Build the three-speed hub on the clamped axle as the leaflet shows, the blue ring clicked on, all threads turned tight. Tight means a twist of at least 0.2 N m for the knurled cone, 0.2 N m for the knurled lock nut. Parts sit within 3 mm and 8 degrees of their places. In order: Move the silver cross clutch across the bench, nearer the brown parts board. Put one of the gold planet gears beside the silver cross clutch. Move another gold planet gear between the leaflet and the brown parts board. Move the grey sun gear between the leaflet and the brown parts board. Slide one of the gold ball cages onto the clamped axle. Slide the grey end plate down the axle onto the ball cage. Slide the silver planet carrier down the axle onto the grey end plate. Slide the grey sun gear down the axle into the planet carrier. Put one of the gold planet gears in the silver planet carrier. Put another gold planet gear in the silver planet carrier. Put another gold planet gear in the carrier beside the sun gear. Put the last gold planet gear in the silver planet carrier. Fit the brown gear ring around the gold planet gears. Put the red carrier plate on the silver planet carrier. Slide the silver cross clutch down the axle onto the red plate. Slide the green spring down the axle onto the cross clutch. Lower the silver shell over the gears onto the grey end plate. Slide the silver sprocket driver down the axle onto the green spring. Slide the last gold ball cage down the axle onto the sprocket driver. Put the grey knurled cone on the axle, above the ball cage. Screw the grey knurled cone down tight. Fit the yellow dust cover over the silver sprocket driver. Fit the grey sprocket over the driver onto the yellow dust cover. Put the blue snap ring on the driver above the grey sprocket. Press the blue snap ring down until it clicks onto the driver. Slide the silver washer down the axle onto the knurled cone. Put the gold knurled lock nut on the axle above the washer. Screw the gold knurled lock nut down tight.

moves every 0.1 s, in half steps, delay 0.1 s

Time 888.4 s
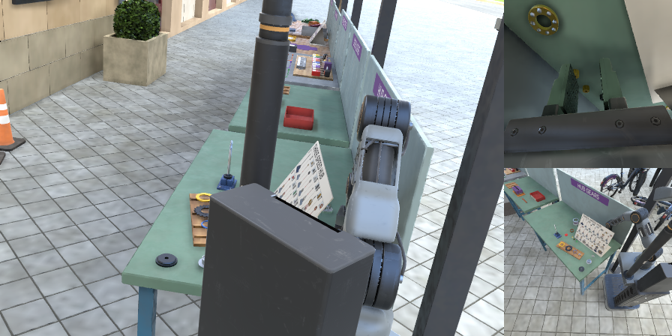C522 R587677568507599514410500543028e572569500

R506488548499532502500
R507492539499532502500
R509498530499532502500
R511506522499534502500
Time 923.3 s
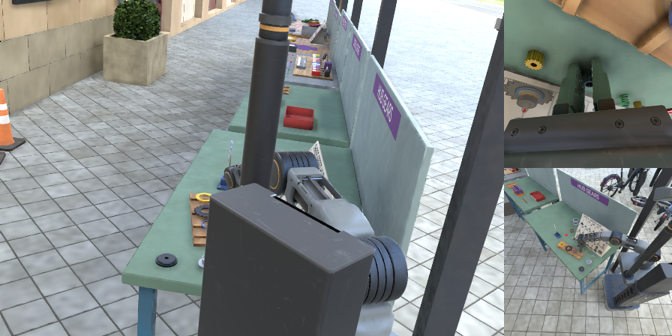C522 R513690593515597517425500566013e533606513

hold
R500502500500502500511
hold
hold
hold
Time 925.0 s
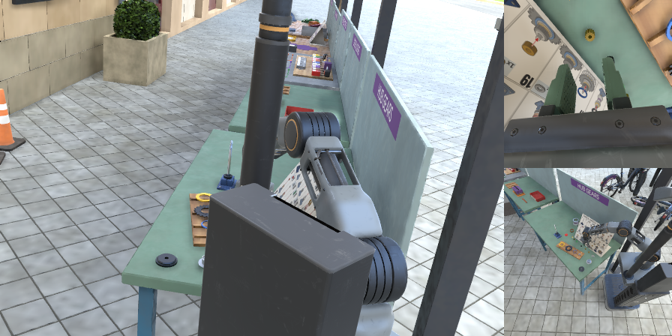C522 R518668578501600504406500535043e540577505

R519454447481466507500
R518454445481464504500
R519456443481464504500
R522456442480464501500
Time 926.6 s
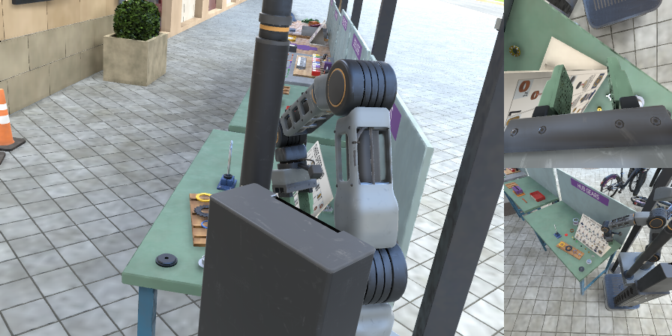C522 R544636519526591468423500436043e552544466

R557510427488464489500
R561526438489462488500
R567546451490462486500
R570566468492464487500
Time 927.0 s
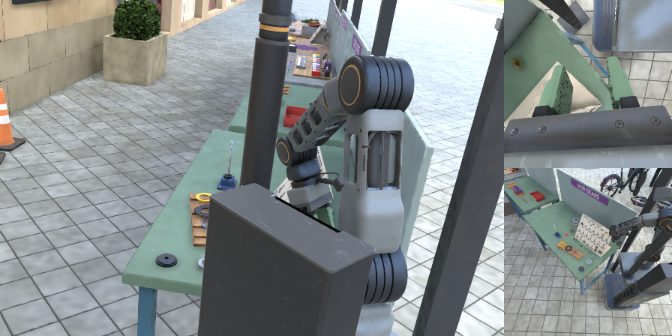C522 R556641505542586471443500418043e554542459

R568574486492466487500
R561570503493464488500
R549560514495462489500
R541550521497462491500
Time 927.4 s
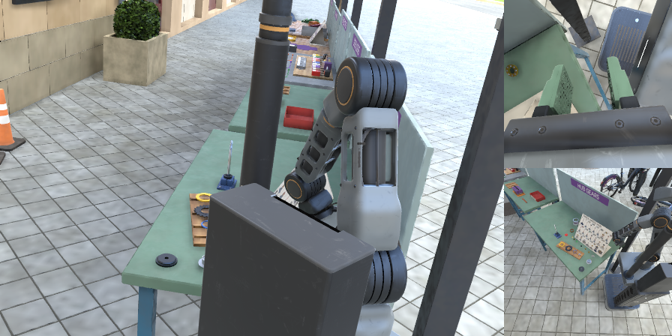C522 R569655505555581479466499406043e553545468

R533542527498462492500
R526536530500462493500
R522532532502462494500
R520528535502462494500
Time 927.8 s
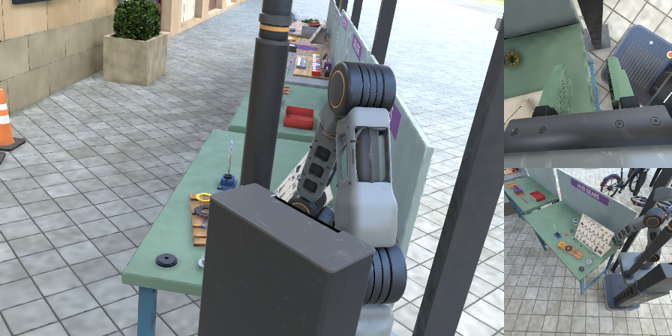C522 R575663510563578495493500400043e552548476

R519524537500462493500
R516522537502460494500
R513520538502460494500
R512518539502460494500
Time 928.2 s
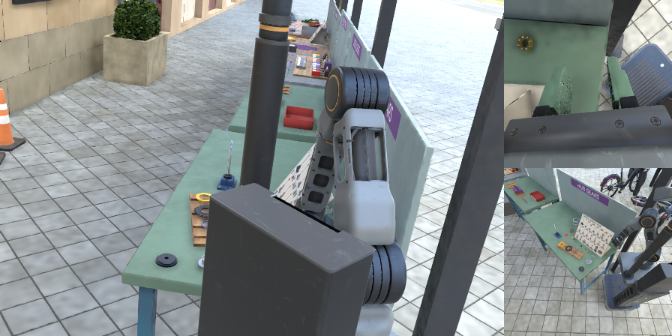C522 R578668518565575514521499402043e552551482

R511518541503462495500
R511518541503462495500
R512516539504460493500
R512516542504460493500
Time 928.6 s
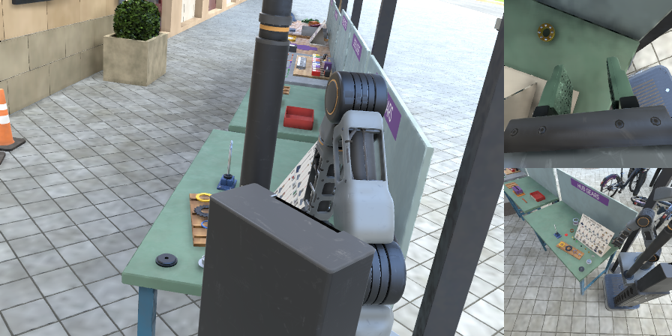C522 R581672526562572533547500412043e554555487

R509512533503470495500
R505506518
hold
hold
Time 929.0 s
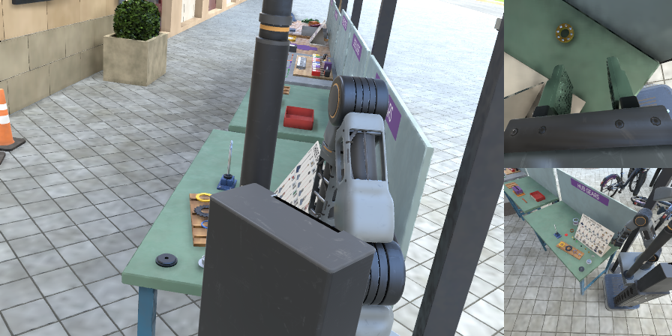C522 R582674531558570542558500419043e555557489

R507506519502484497500
R514512536504470493500
R522516549508464491500
R529516553512468489500
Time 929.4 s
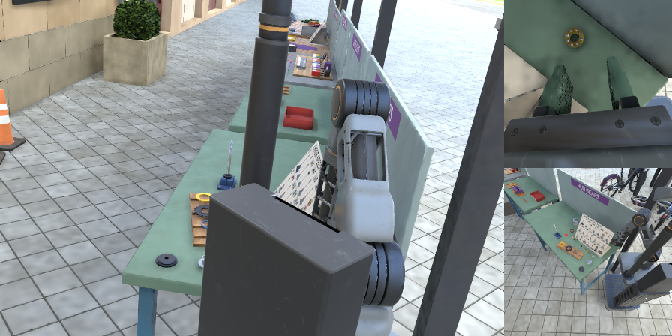C522 R585676537553566553571500430043e559560493

R535518555515478488500
R536520554515486488500
R527520542510494492500
R514518526505498496500
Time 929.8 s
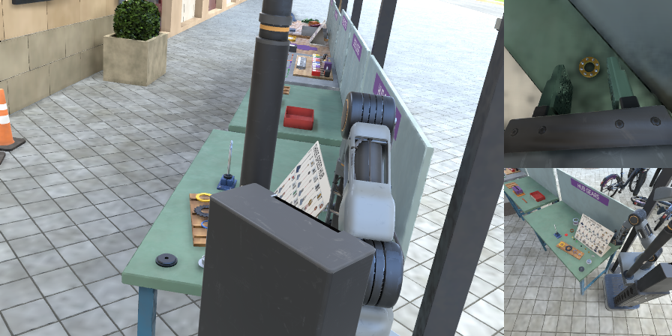C522 R591680548551557565579500438043e565568501

R504510512
R502504504501500498500
hold
hold
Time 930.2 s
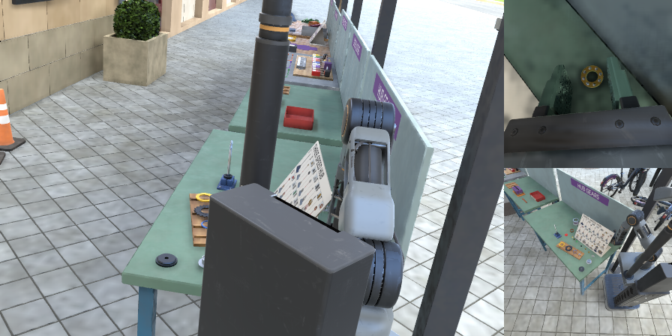C522 R592682549551556565579500439043e565570502

R509506511
R518514520
R516524516
R506528506
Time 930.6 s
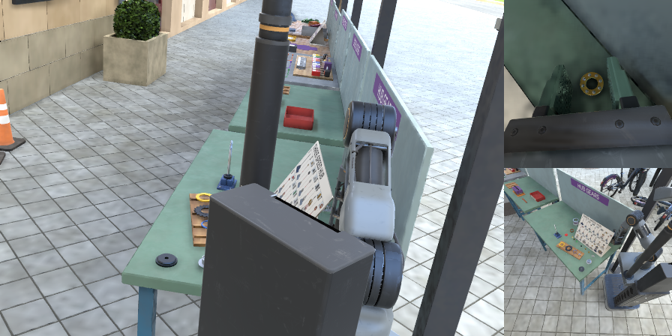C522 R595685552551556565579500438043e567573504

R499518502
hold
hold
R501500498500500500495
hold
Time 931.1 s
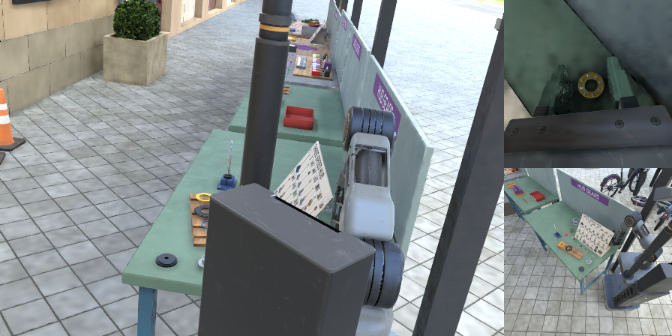C522 R594687552551556565579500439043e568575506

R500500500
hold
R500500500500500500495
hold
R500500500500500500495
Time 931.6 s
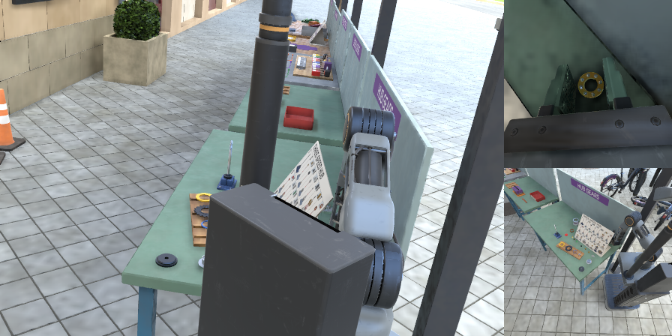C522 R594687552551556565579500439035e568575506

hold
R500500500500500500495
hold
R500500500500500500495
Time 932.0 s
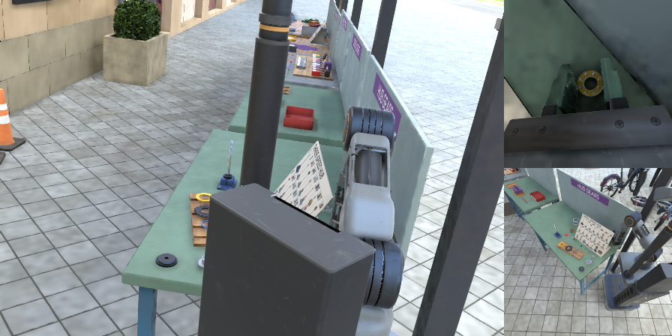C522 R594687552551556565579500439030e568575506

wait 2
R496480495498498503500
R491462489495494504500
R484448477490488508500
R478444468486484510500
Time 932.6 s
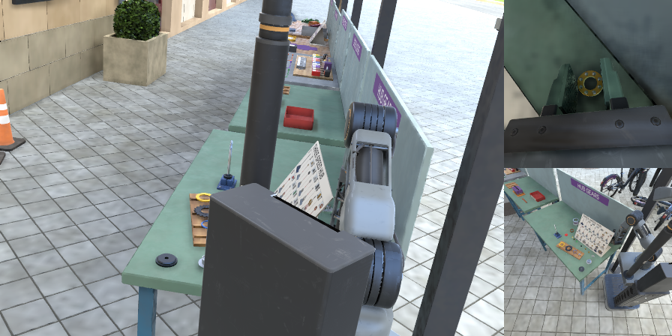C522 R593682551548558565581500441030e567567500

R481430468484482509500
R485418475487484508500
R493412488491488506500
R499412497496492502500
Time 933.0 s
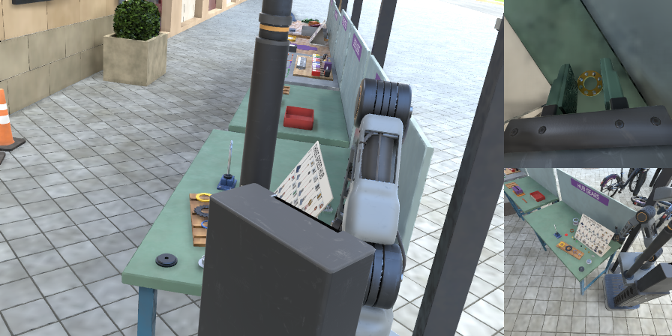C522 R589667545536567564587500451030e567551482

R502410504
R503412507500498500500
R503420507500502500500
R504430505501506498500
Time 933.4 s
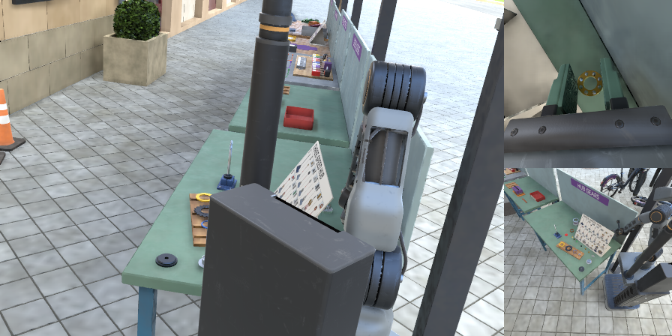C522 R590648546534568565588500453030e564543465

R502444501504508498500
R503452499504512498500
R505458496502516497500
R504458493502520497500
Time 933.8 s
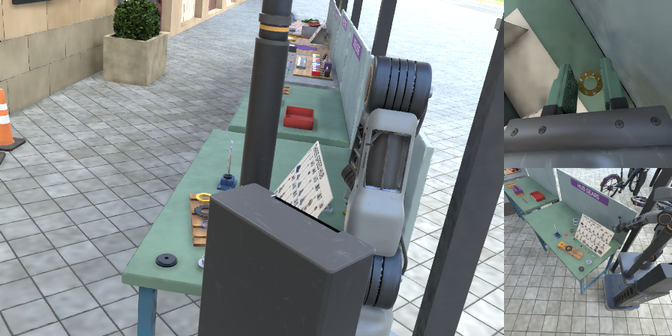C522 R590636546539566564585500447030e562541456

R502460489504524498500
R503460485505530496500
R501466484505532496500
R501472484503534495500
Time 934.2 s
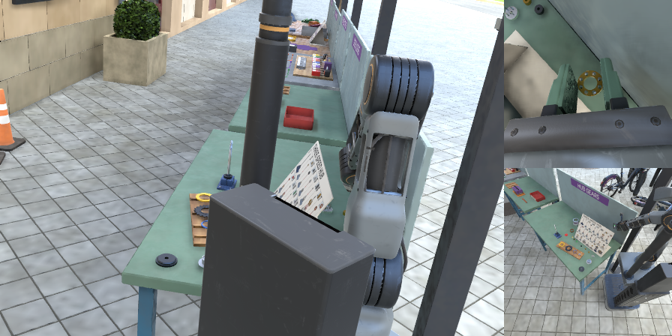C522 R591628544552563557574500433030e560540451

R502478482503534495500
R502480482503534495500
R500480483503532495500
R498482482503532495500
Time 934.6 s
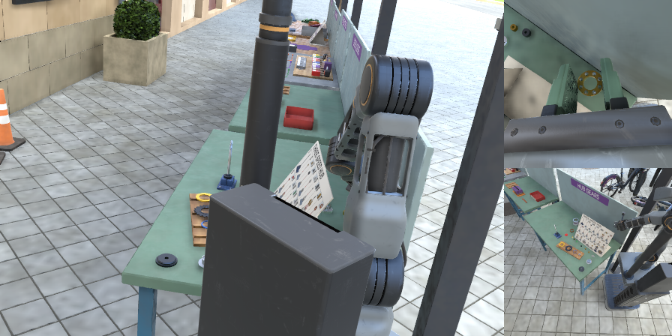C522 R591623540567560544555500417030e559540452

R498482482502534497500
R495480482502536497500
R493478481501538496500
R492478480501538496500
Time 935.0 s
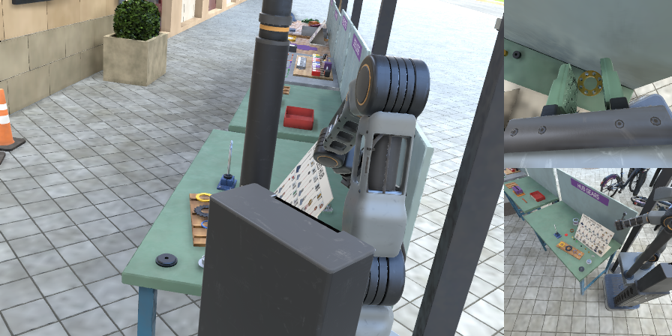C522 R590619536577557527533500406030e558541455

R491478482499538497500
R490476483501540498500
R487476484500540500500
R487476484500538500500
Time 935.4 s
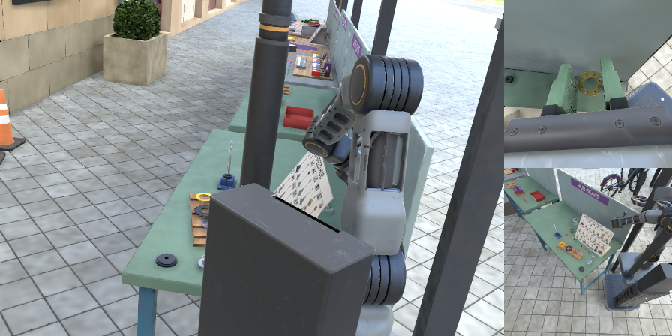C522 R588614532583556504505500400030e557542459

R487478484500536500500
R487480487500534500500
R488484489500526500500
R490488493500518500500
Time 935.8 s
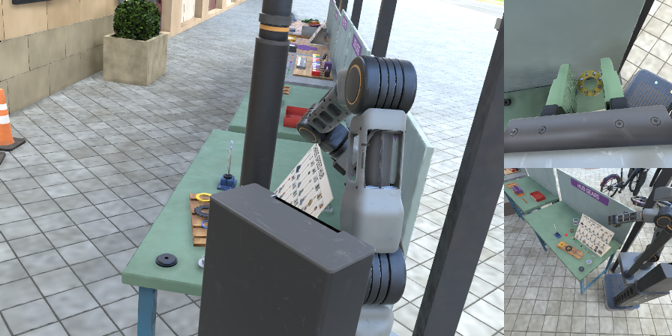C522 R585610529581556484480500402030e556543463

R495494497500510500500
hold
hold
hold
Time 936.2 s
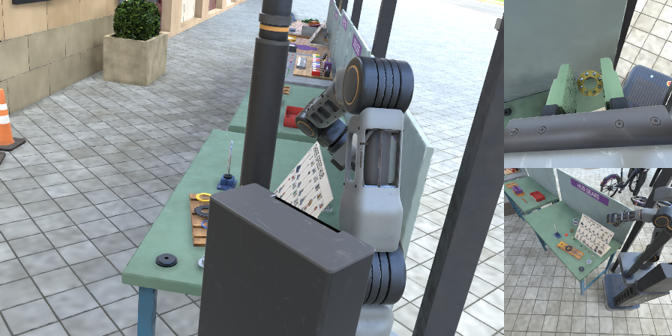C522 R584609529580556478474500403030e556543464

hold
B499500504
B497500511
B495500520
R498498499 B493500528
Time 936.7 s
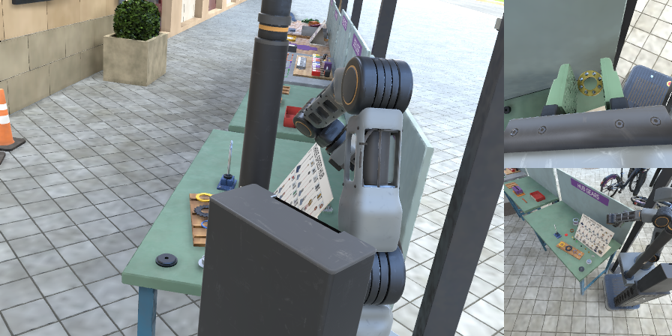C522 R581609529580556481477500403030e554543464

B491500536
B489500543
R498500499 B487499550
R498500499 B485499556
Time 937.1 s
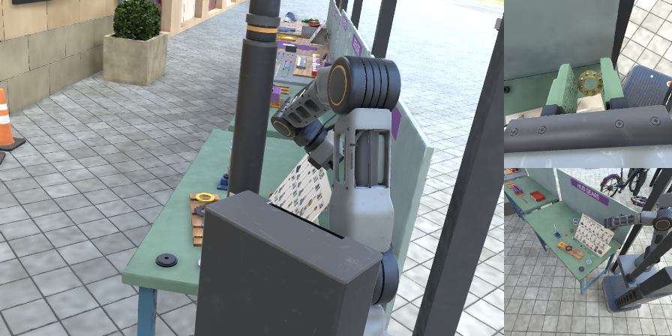C522 R568609529582556489486500401030e549543462

B483499562
B482499567
B481499573
B480498577
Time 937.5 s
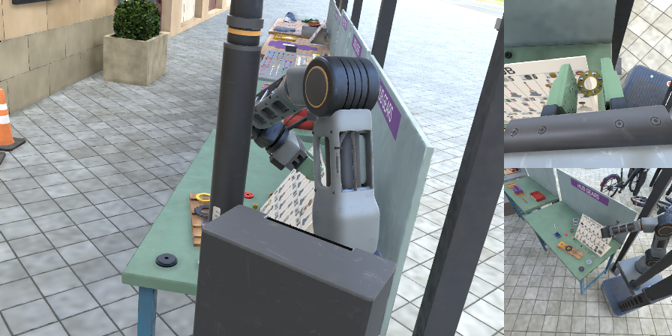C522 R541609525583556506508500400030e536543455

R498500499 B479498580
R498498499 B478498583
B477498584
B477498586
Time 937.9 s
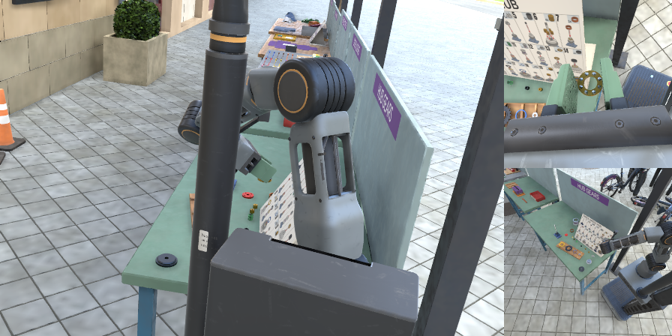C522 R512609514579556526531500405030e525543444

B477498586
B477498587
B477498586
B478498584
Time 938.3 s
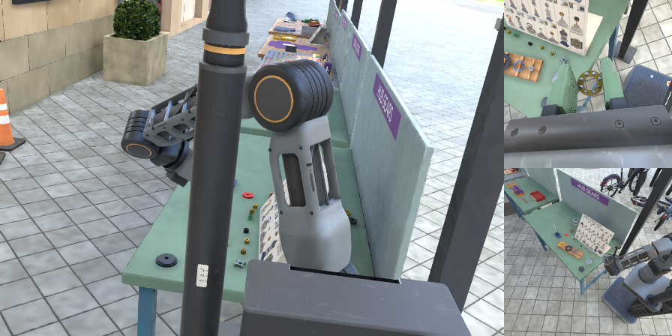C522 R489608497571556543551500414030e517543434

B479498581
B480498577
B480498574
B481498569
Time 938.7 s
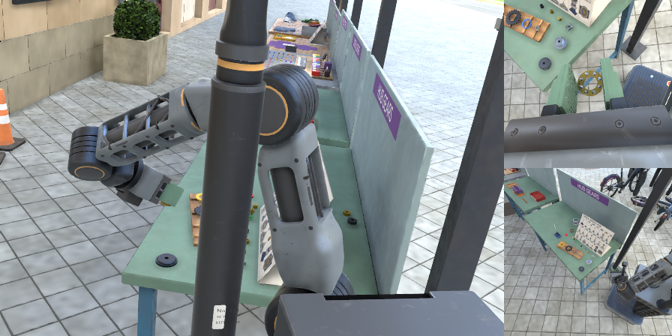C522 R467608472557556560572500431030e510543416

B483498564
B485498558
B486499552
R502500501 B488499545
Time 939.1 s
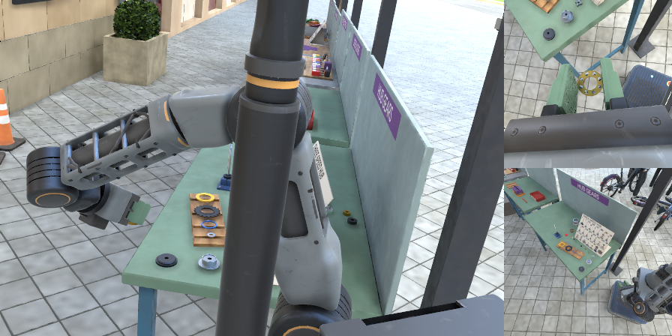C522 R457608452546556569583500444030e509543405

B490499539
B492499533
B494499525
B496499516
